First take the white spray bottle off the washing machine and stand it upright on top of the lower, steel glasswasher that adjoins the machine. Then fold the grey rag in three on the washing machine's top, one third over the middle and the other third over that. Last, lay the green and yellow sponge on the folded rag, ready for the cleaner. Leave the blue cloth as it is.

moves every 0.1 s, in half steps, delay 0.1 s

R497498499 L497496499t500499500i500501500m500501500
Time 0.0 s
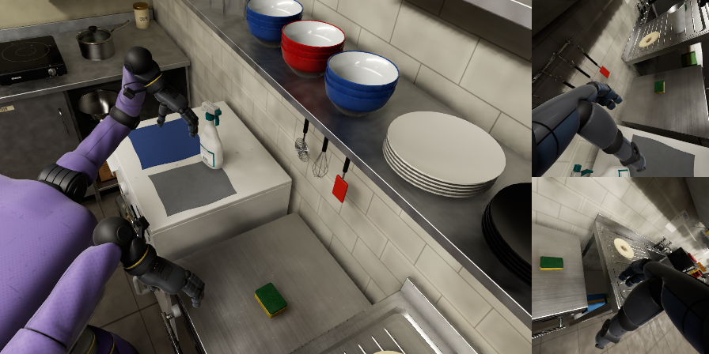C543 R463693358499600500596501474083t517489604i526592607m507592607e411659294 L446669473500600500403500526083t517511604i526408607m507408607e398689509

L499498503500498500500t500489501i500512500m500512500
L500500511500494500500
L501500515500492500500t500487501i500511500m500511500
L502500516500492500500t500494500i500504500m500504500
L500500517502492499500t500495500i500505500m500505500e496504500
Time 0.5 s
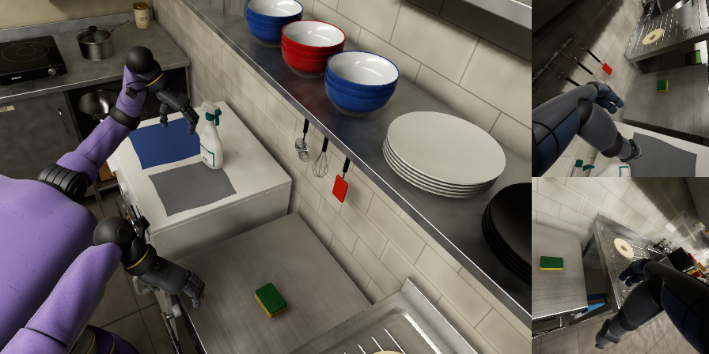C543 R463693358499600500596501474083t517489604i526592607m507592607e411659294 L447670476500600499402500521062t517498606i526421607m507421607e398689509

L500500523502488499500t500498500i500501500m500501500e494506500
L502502529500486500500t500490500i500506500m500503500
R497498497 L505504535500484500500t500499500i500501500m500500499
L505504537500482500500t500492500i500507500m500504500
Re499502503 L508506544500478500500t500503500i500501500m500501500e481500505
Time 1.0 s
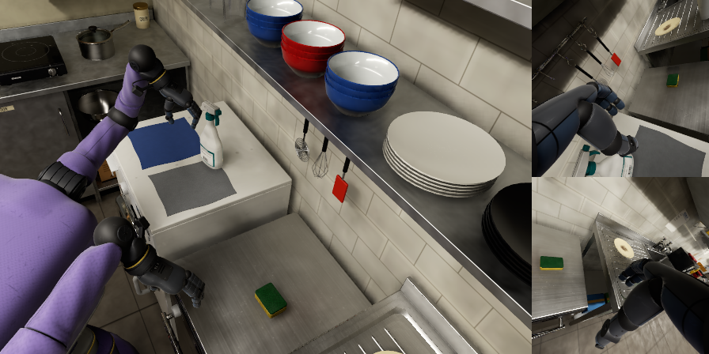C543 R464693358499600500596501474083t517489604i526592607m507592607e410658294 L449671484500600500400500509051t517491606i526425607m507425607e396691509

L511508558502474499500
L514510572502468499500
L514510572500466500500
L515510567501468502500
L515510567503468501500
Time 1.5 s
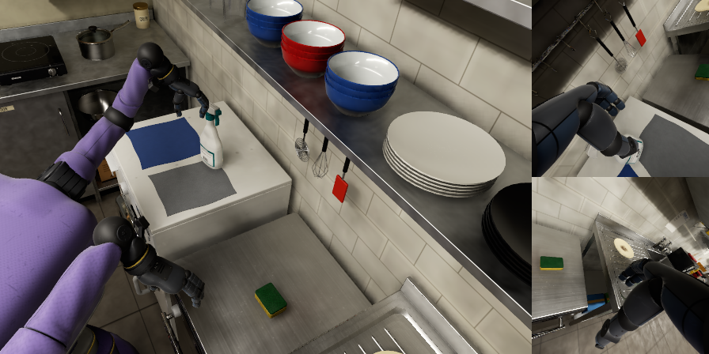C543 R463693358499600500596501474083t517489604i526592607m507592607e410658294 L453674500500600499402500483052t517493606i526426607m507426607e392692510

L514510565502468499500
L512508566502468499500
L513508568502470499500
L515510567502470499500
L514510565502468499500
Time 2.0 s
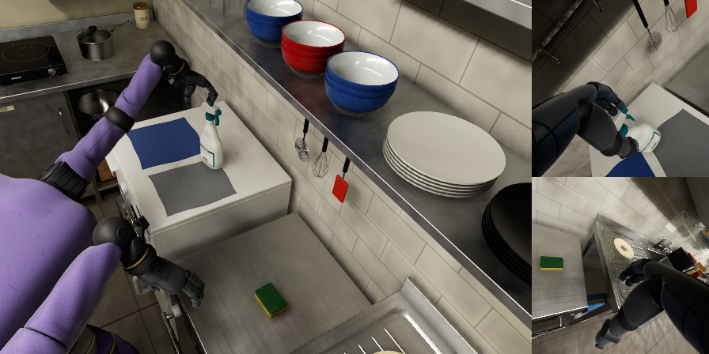C543 R463693358499600500596501474083t517489604i526592607m507592607e410658294 L458678519500600500411500455052t517494606i526426607m507426607e392693510

L512508566500468500500
L510506556500474500500
L507504542502480499500
L502502523502488499500
L498498507
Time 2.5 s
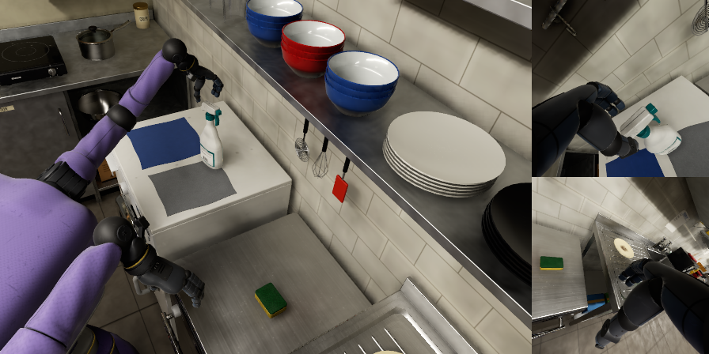C543 R463693358499600500596501474083t517489604i526592607m507592607e410658294 L462680535500600500424500435052t517494606i526426607m507426607e394691510

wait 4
L497496497
L496494495
hold
hold
hold
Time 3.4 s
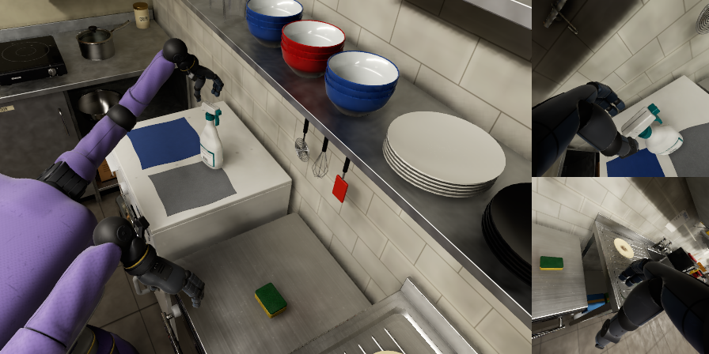C543 R463693358499600500596501474083t517489604i526592607m507592607e410658294 L462680535500600500425500434052t517494606i526426607m507426607e394691510

L505516507
L512536515
L509550514
L503552507
L498550501
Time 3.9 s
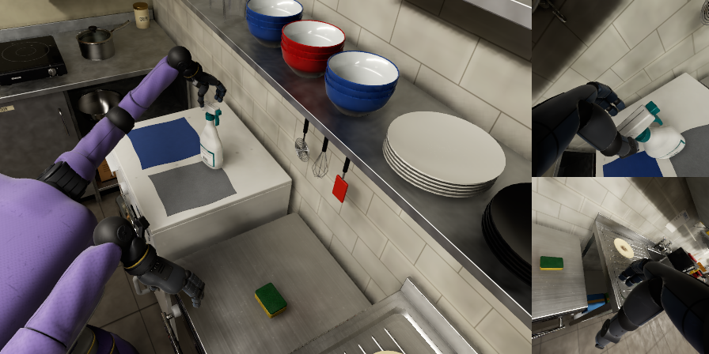C543 R463693358499600500596501474083t517489604i526592607m507592607e410658294 L464689537500600500425500434052t517494606i526426607m507426607e392694510

L497542499
L497524497502500499500
hold
hold
hold
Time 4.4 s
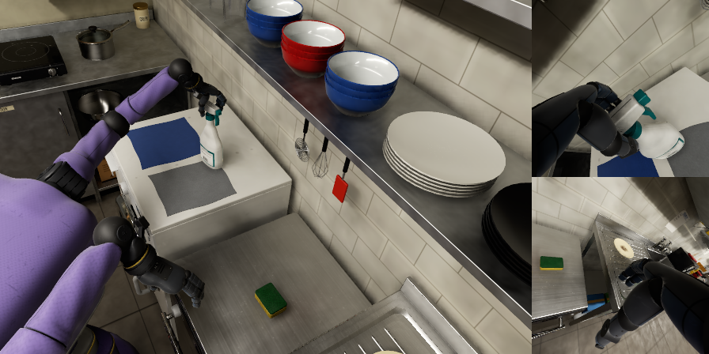C543 R463693358499600500596501474083t517489604i526592607m507592607e410658294 L464697537500600500425500434052t517494606i526426607m507426607e387698511

hold
hold
L496494501
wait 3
Lt500495500i500505500m500505500
hold
Li500505500m500505500
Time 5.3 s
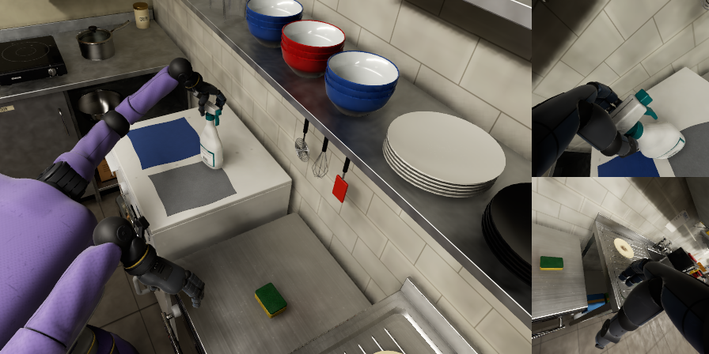C543 R463693358499600500596501474083t517489604i526592607m507592607e410658294 L464696538500600500425500434048t517492606i526428607m507428607e387698511

Lt500496500i500505500m500505500
Lt500496500i500505500m500505500
Lt500496500i500505500m500505500
Lt500496500i500505500m500505500
Lt500496500i500505500m500505500
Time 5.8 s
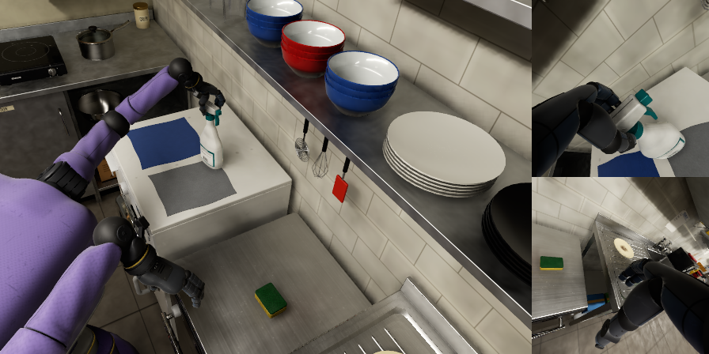C543 R463693358499600500596501474083t517489604i526592607m507592607e410658294 L464696538500600500425500434034t517486606i526436607m507436607e388698511

Lt500496500i500505500m500505500
Lt500496500i500505500m500505500
Lt500501500i500505500m500505500
Lt500501500i500505500m500505500
Li500505500m500505500
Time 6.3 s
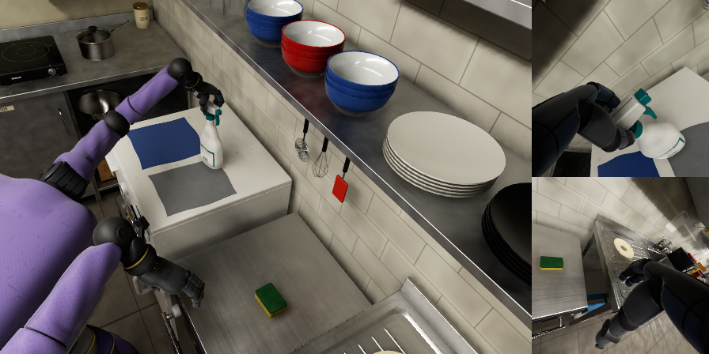C543 R463693358499600500596501474083t517489604i526592607m507592607e410658294 L464696538500600500425500434023t517483606i526444607m507444607e387698511

Li500506500m500506500
Li500506500m500501500
Lt500496499i500501499m500501499
Lt501484497i500507497m500503498
Lt502474493i500514493m500507497
Lt503468489i500519489m500511495
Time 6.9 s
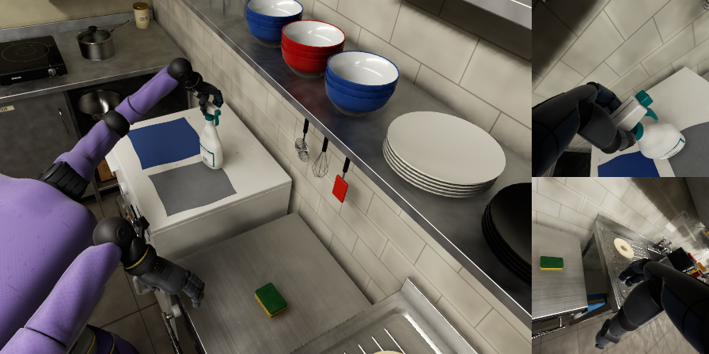C543 R463693358499600500596501474083t517489604i526592607m507592607e410658294 L464696538500600500425500434020t517483606i526448607m507448607e388698511

Lt503470490
Lt503470489i500521489m500513495
Lm500512495
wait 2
L500476496
L505456490500502500500
L523450466499508498500
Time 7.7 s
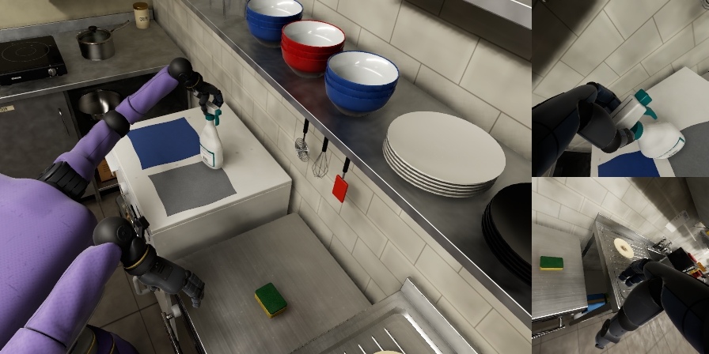C543 R463693358499600500596501474083t517489604i526592607m507592607e410658294 L464696538499600500425500434018t517481605i526448607m507448607e388698511

L541456439500516500500
L556472423500522500500
L562484416499524498500
L564492416499524498500
L562492416499524498500
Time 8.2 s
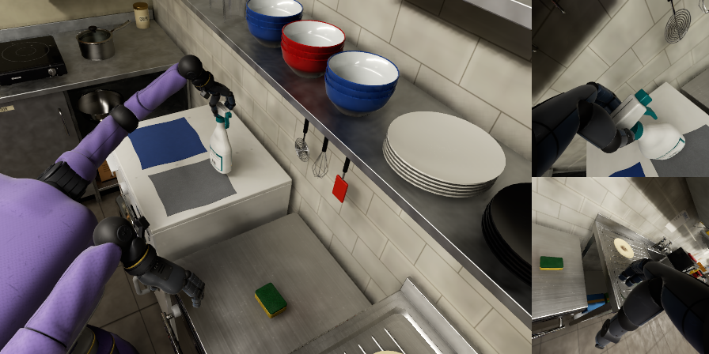C543 R464693358499600500596501474083t517489604i526592607m507592607e410658294 L477689522500600500416500446018t517481605i526448607m507448607e397691509

L562492416499524498500
L561492417500524500500
L562492416500524500500
L564492416499524498500
L562492416499524498500
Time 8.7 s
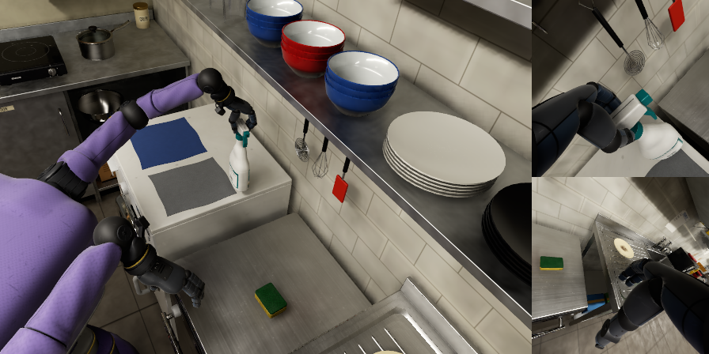C543 R463693358499600500596501474083t517489604i526592607m507592607e410658294 L494689500499600501406500467018t518481605i526448607m507448607e408682504

L561492417499524498500
L558502420499522498500e553480461
L555516424500518500500t501470490e551486459
L550534434500510500500e540484464
L542546441499504498500e534490470
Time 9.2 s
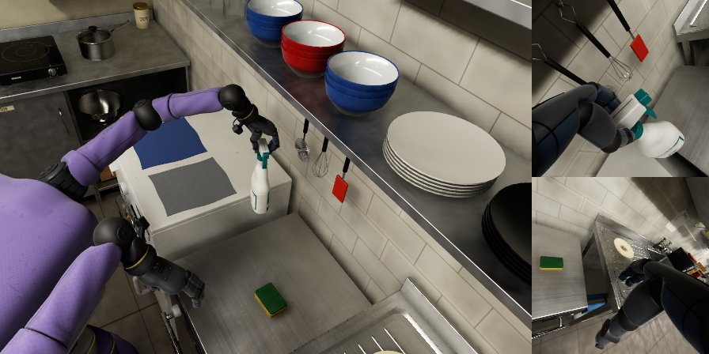C543 R463693358499600500596501474083t517489604i526592607m507592607e410658294 L512692478500600500401500487018t517481605i526448607m507448607e421676495

L535554451499502498500e528492472
L532558454e530496472
L529560457e529494470
L526558460e531498469
L515556473e523502476
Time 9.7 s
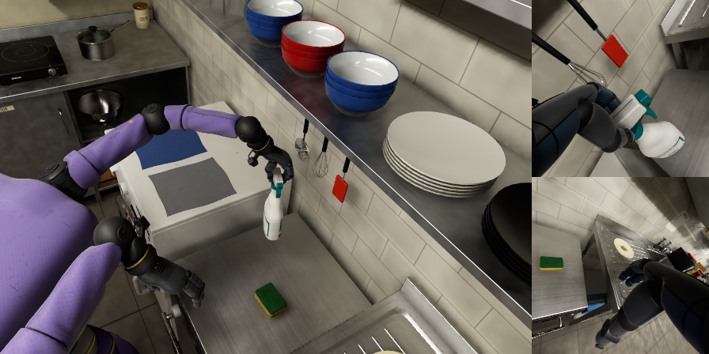C543 R464693358499600500596501474083t517489604i526592607m507592607e410658294 L523709464500600500401500489018t517481606i526448607m507448607e428674488

L507554485e516506485
L500542494e513504489
L497532497e507500491
L496514500e506500493
Le504496494
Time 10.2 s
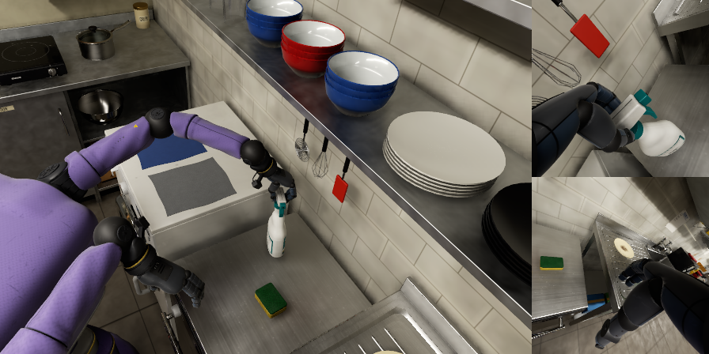C543 R463693358499600500596501474083t517489604i526592607m507592607e410658294 L526725460500600500401500489018t517481606i526448607m507448607e431675485

L495490498
hold
hold
L497496499
L497500499
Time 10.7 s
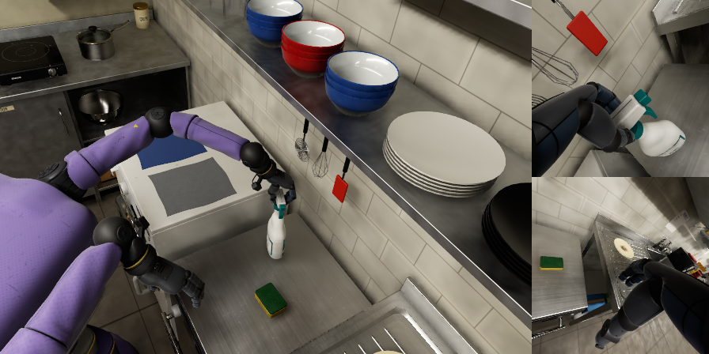C543 R463693358499600500596501474083t517489604i526592607m507592607e410658294 L526726460500600500401500489018t517481606i526448607m507448607e431674485

L496502500
L495502498
L495502498
L497502497
L497502499
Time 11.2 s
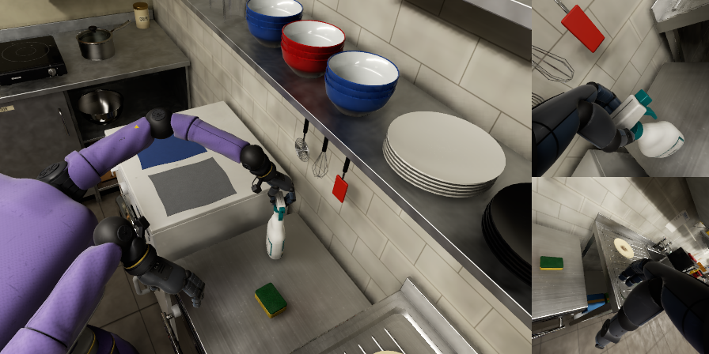C543 R464693358499600500596501474083t517489604i526592607m507592607e410658294 L526728460500600500401500489018t517481606i526448607m507448607e431675485

L496502500
L496492500
hold
L497492499
hold
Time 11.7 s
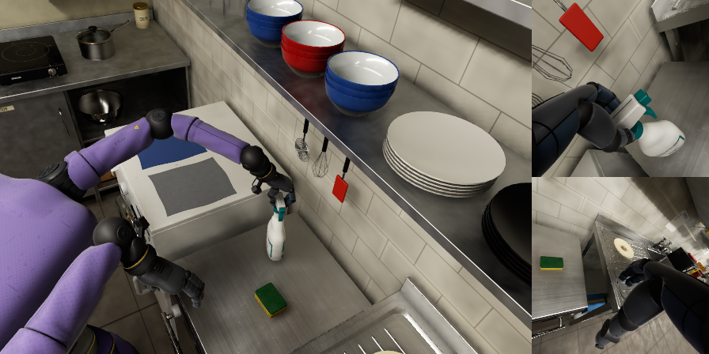C543 R464693358499600500596501474083t517489604i526592607m507592607e410658294 L526729460500600500401500489018t517481606i526448607m507448607e432675485

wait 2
L496496500t501475493i500517492m500510496
Lt500490498i500507497m500504498
Lt500501500i500499500m500499500
Lt500503500i500497500m500497500
Lt500504500i500495500m500495500
Lt500509499i500485499m500487499
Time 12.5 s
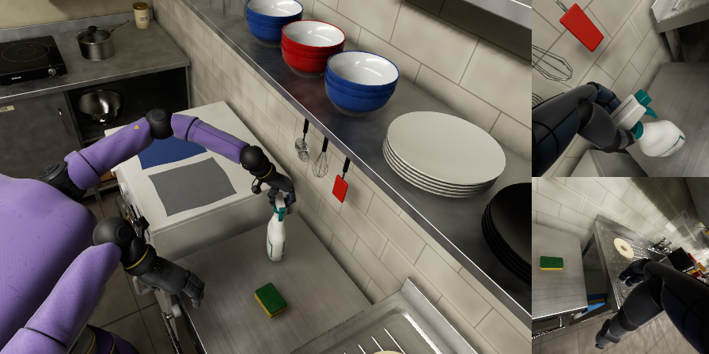C543 R463693358499600500596501474083t517489604i526592607m507592607e410658294 L526729460500600500401500489022t517484606i526446607m507446607e432675485

Lt500505499i500485499m500488499
Lt500501500i500490500
Lt500498500i500498500m500498500
Lt500497500
Lt500498500i500501500m500501500
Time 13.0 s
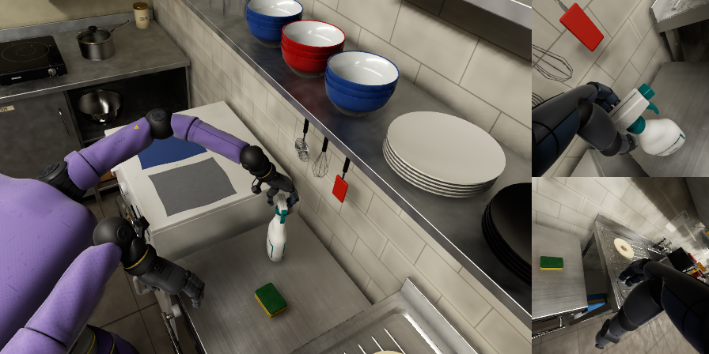C543 R463693358499600500596501474083t517489604i526592607m507592607e410658294 L526729461500600500401500489041t517489605i526432606m507432606e432675485

hold
hold
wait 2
R496490500 L497488499e505492492
R495476498e495482504 L495474498e502468489
R493460498e489464506 L495458498e500448483
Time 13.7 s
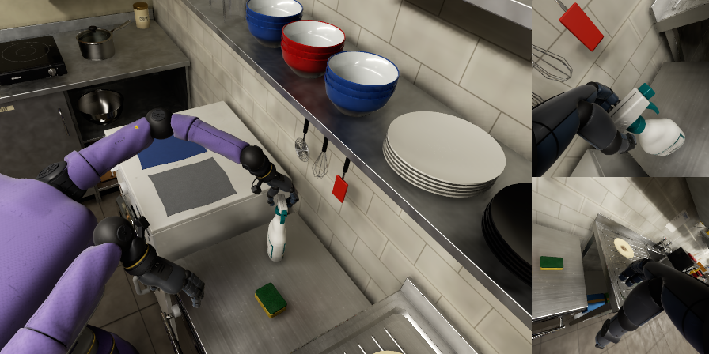C543 R463693358499600500596501474083t517489604i526592607m507592607e410658294 L526729461500600500401500489038t517487605i526433606m507433606e432675484

R493448498e486454508 L493446498e500438478
R496442500499500498500e486454509 L496440500e501442480
R499448498e488456509 L497444499e502450482
R499454498e490458508 L497454497e502454482
R497456499e490460508 L497456499e503456484
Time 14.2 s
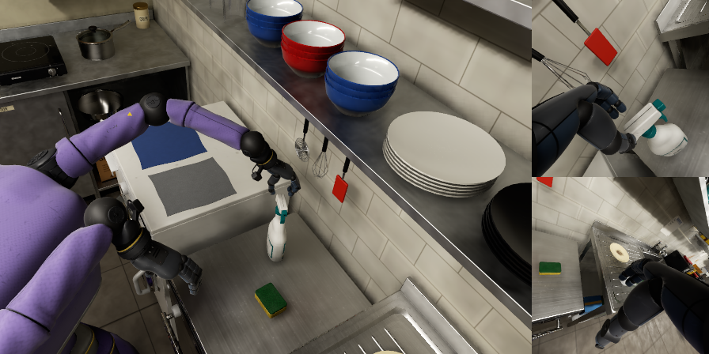C543 R463679358500600499596500474083t517489604i526592607m507592607e406645296 L525715461500600500401500489038t517487605i526433606m507433606e430659481

R497454499e490458508 L497452499e503456484
R499456498e492460507 L497456497e503458484
R499466498501500502500e493464505 L497466497e504464483
R499482498e497478503 L499482498e507478485
hold
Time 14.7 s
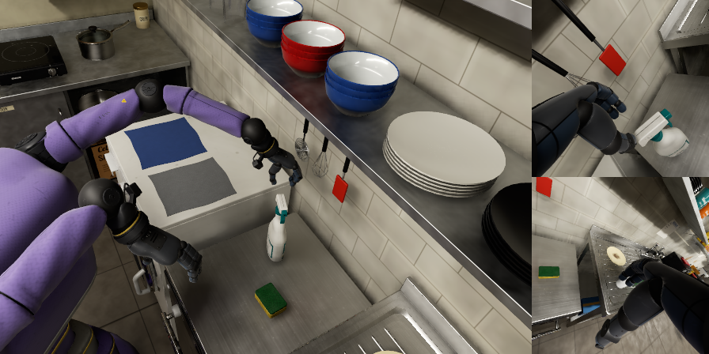C543 R463668358499600499597500474083t517489604i526592607m507592607e404634297 L526704460500600500401500489038t517487605i526433606m507433606e430647478

hold
hold
hold
hold
R497496497 L471500502500492500500
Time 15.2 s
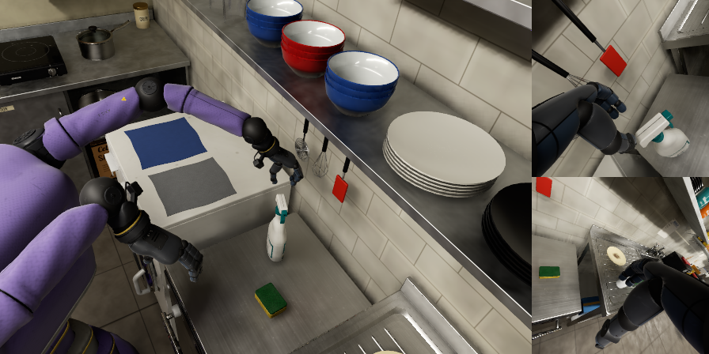C543 R463668358499600499597501474083t517489604i526592607m507592607e404633297 L526704461500600500401500489038t517487605i526433606m507433606e431646477

L444508504500482500500
L420512509501472497500
L407516509501466497500
L400522512500466500500
L400528512500466500500
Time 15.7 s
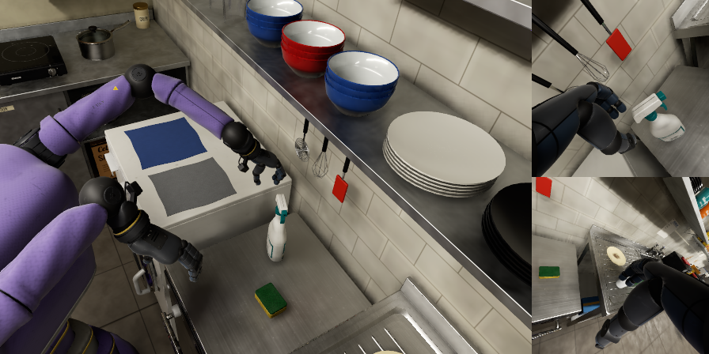C543 R463668358499600499596501474083t517489604i526592607m507592607e403633297 L511708463501600500405501470038t517487605i526433606m507433606e421640486

L402534512500468500500
L403538509500470500500
L404540511498472501500
L404542511498472501500
L406542512501472502500
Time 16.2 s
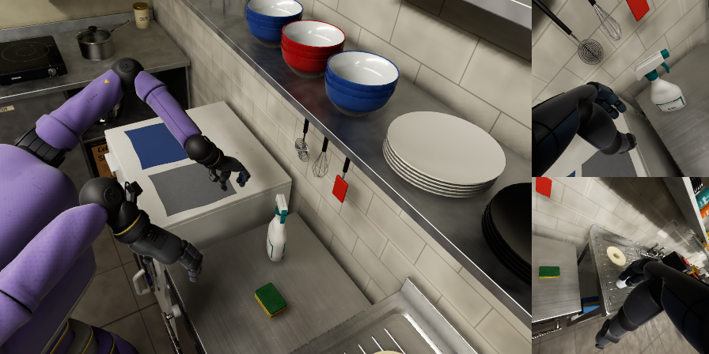C543 R463668358499600499596501474083t517489604i526592607m507592607e404633297 L484718467501600500417501444038t517487605i526433606m507433606e409645498

L406544512501474502500
L404544513500474500500
L407542514500474500500
Re500502500 L421534511501478502500e467550519
L436528507501482502500e489492504
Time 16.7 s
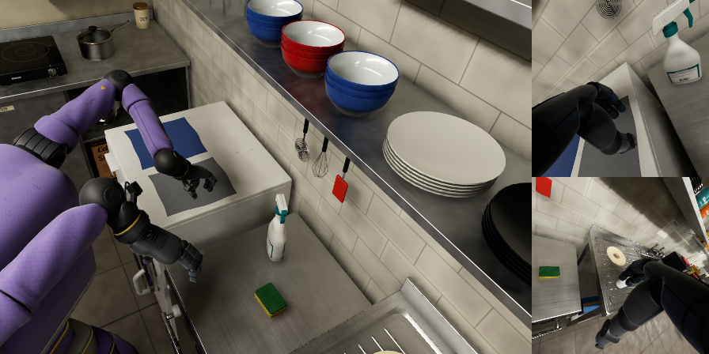C543 R463668358499600499596501474083t517489604i526592607m507592607e404633297 L460731470501600500434500425038t517487605i526433606m507433606e397662508

L443522507502484499500
L435530510500484500500
L425542511500480500500
L439548508500482500500
L465550505
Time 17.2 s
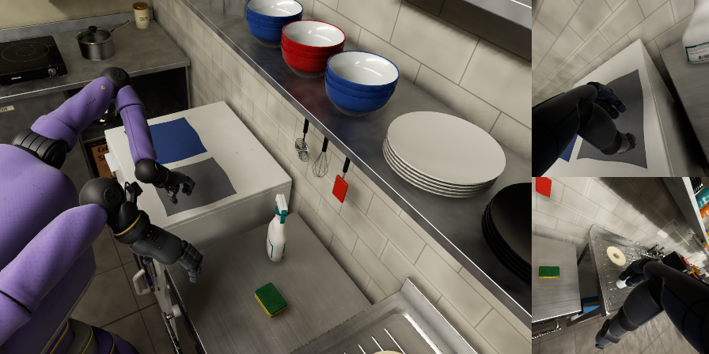C543 R463668358499600499596501474083t517489604i526592607m507592607e404633297 L442740473501600500448501415038t517487605i526433606m507433606e396658508

L485536501501498502500
L496514500
hold
hold
hold
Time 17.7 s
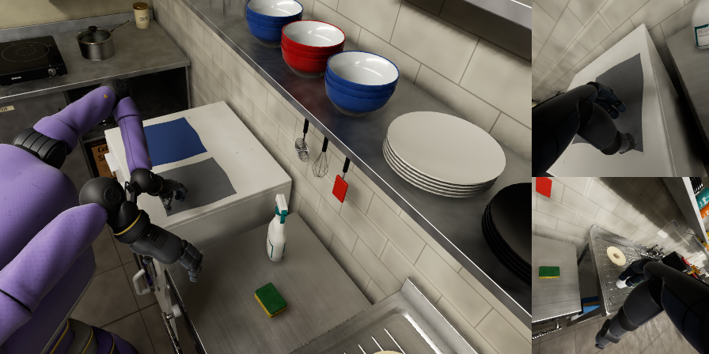C543 R463668358499600499596501474083t517489604i526592607m507592607e404633297 L438748473500600500451500413038t517487605i526433606m507433606e394668509

L493506503
L488522507499498498500
L486532508
L487534505
L490526502
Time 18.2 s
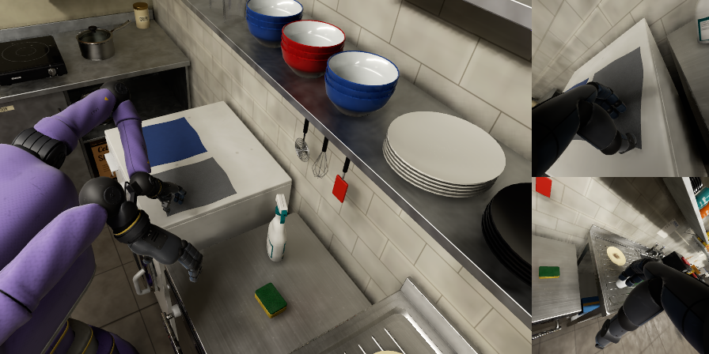C543 R463668358499600499596501474083t517489604i526592607m507592607e404633297 L436754475501600500452500412038t517487605i526433606m507433606e393670510

L490520502
L493514503
L493508503t500498500i500502500m500501500
Lt501494500i500505500m500502500
L492506501t501491499i500506499m500503500
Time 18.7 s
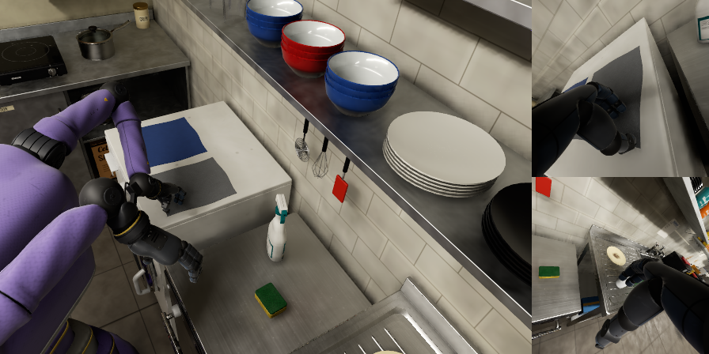C543 R464668358499600499596501474083t517489604i526592607m507592607e404633298 L437754475501600500452500412038t517487605i526433606m507433606e393671510

hold
Lm500502500
Lt500499500i500502500
Lt500501501
hold
Lt500496500i500504500m500502500
Lt501491499i500508499m500504500
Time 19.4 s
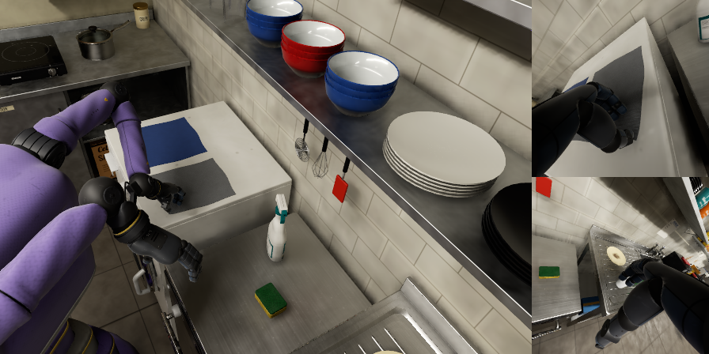C543 R463668358499600499596501474083t517489604i526592607m507592607e404633298 L436754475501600500452501412026t517479605i526437606m507437606e393671510

L494504500t501490498i500509498m500505500
Lt501491498i500508498m500504500
L496502500t500493499i500507499m500503500
Li500506499
Lt500496499i500506499m500501500
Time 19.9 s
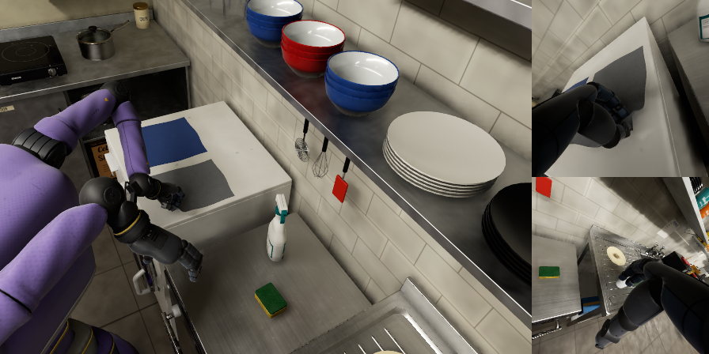C543 R463668358499600499596501474083t517489604i526592607m507592607e404633298 L436754475501600500452501412006t518467603i526446604m507446604e393671510

Lt500496499i500506499m500502501
hold
Lt500497499i500505499m500501501
L496494500t501492498i500508498m500502500
L499476509496506501500t502483492i500513494m500506498
L503454520492510501500t502481491i500515493m500506498e531370480
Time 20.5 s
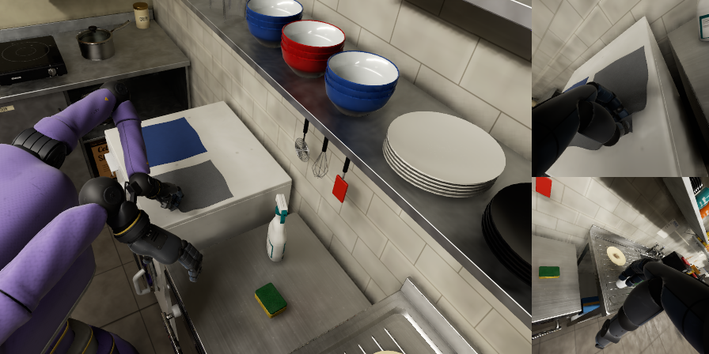C543 R463668358499600499596501474083t517489604i526592607m507592607e404633297 L436754475500600500452500412000t518465603i526450604m507450604e393670510

L502434527489512500500t502481491m500507498e514344469
L503428537489512500500t502481491i500515493
L515450550491508505500t502480490i500516492m500508497
L529482560493504509500t503479490
L539506564495500510500i500516492m500508497e514484486
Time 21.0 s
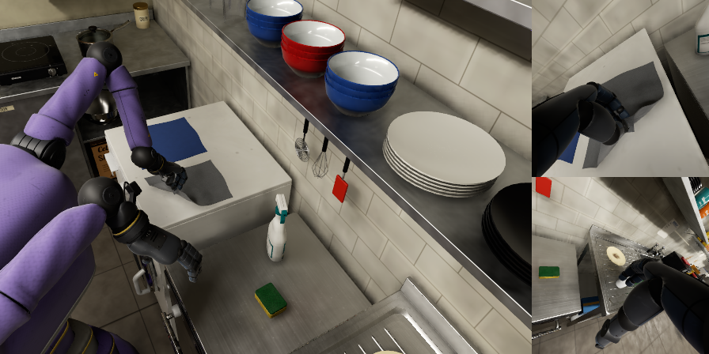C543 R463668358499600499596501474083t517489604i526592607m507592607e403633297 L439740486498600491444491417000t518464603i526451605m507451605e395635502

L543518563498500511500
L546522549501506504500i500517491m500509496
L547524534503510497500t503479489
L538520516503514492500
L529514504505514490500
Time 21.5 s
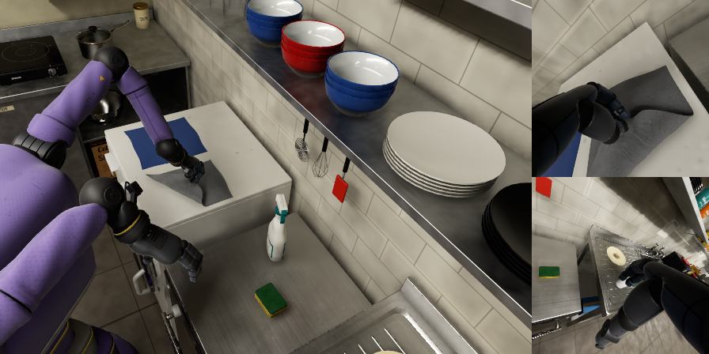C543 R463668358499600499596501474083t517489604i526592607m507592607e404633297 L451746499493599491440489420000t517464603i526451605m507451605e399638501

L515506499503508492500
L503500497
hold
hold
hold
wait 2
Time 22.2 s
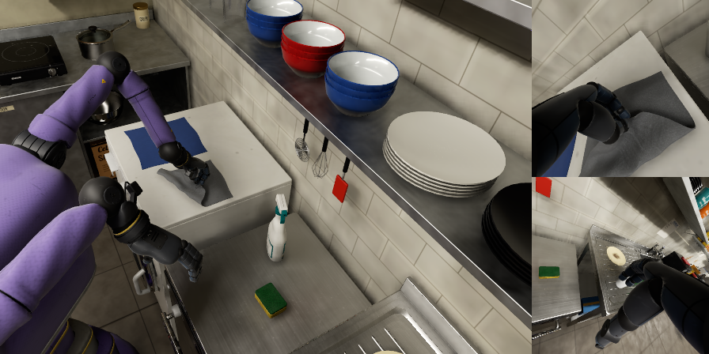C543 R463668358499600499596501474083t517489604i526592607m507592607e403633297 L455748499497600493436493424000t517464603i526451605m507451605e399643503

L499498487496506501500
L503498473493514505500
L505500462489518506500e514496492
L505500457488520507500
L507502457488522509500
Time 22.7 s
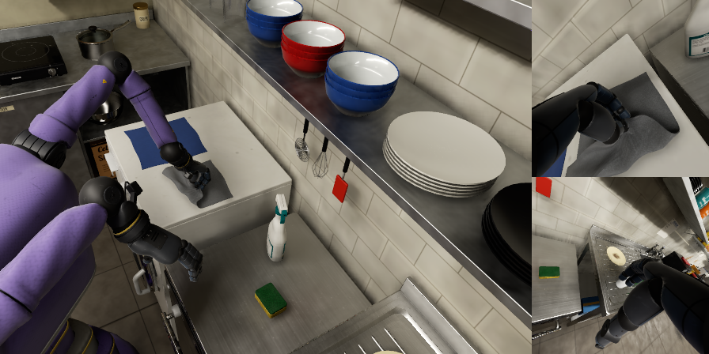C543 R463668358499600499596501474083t517489604i526592607m507592607e403633297 L456748493492599487429486431000t517463603i526451605m507451605e400642503

L507502457488522509500
L505500462489518506500
L502498471491514504500
L500498483494508502500
hold
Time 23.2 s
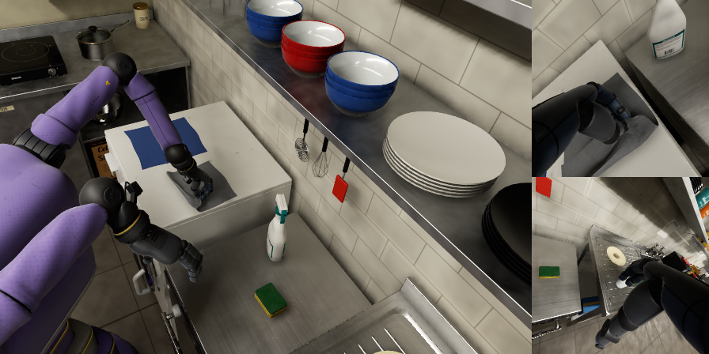C543 R463668358499600499596501474083t517489604i526592607m507592607e403633297 L458749483484597480420475446000t517463603i526451605m507451605e404642500

hold
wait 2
L502502495
L507506491t502489495i500509495m500502499
L508508488500498500500t500508501i500494500m500491501
L510506486t500521502i500483501m500483501
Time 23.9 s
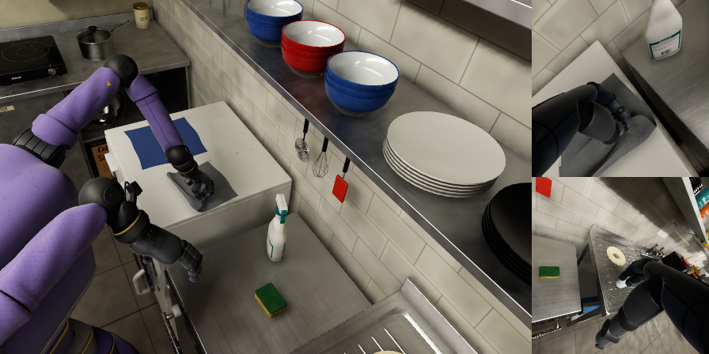C543 R463668358499600499596501474083t517489604i526592607m507592607e403633297 L459750482483596480419475446000t517464603i526451605m507451605e405643500

L510502486t499524502i500482501m500482501
L506496487t499517502i500489501m500488501
L499488492i500496500m500496500
L495478498t500502500
L494462502e504460481
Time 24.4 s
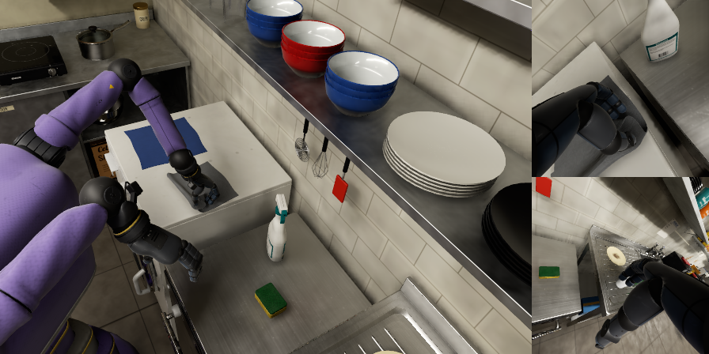C543 R463668358499600499596501474083t517489604i526592607m507592607e403633297 L461751479483596480420475446038t516487606i526433607m507433607e407645500

L494448502e503442473
L496440501e496442474
L497446499
L497466499
hold
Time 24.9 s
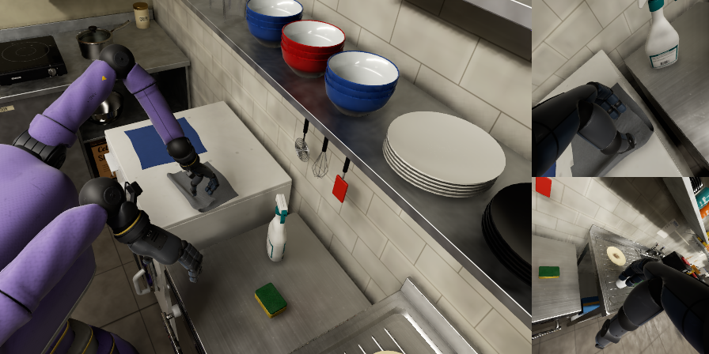C543 R463668358499600499596501474083t517489604i526592607m507592607e403633297 L461739480484597479420475446038t516486605i526433606m507433606e405632495

hold
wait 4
L497498497
hold
hold
hold
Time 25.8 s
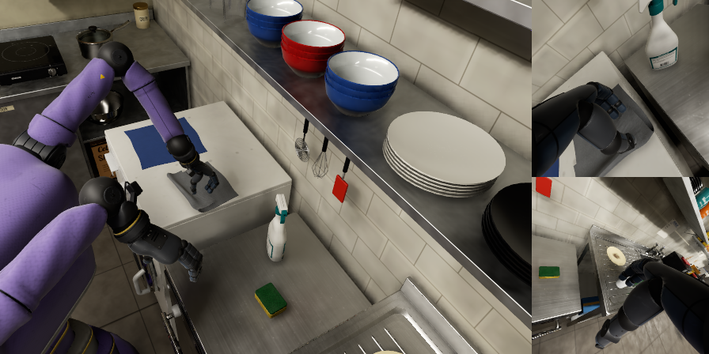C543 R463668358499600499596501474083t517489604i526592607m507592607e403633297 L461738480484596479420475446038t516487605i526433606m507433606e405631494

L497498514506494498500
L495498532511488494500
L492498548514482491500
L492498559517478489500
L492498565520476490500e489514515
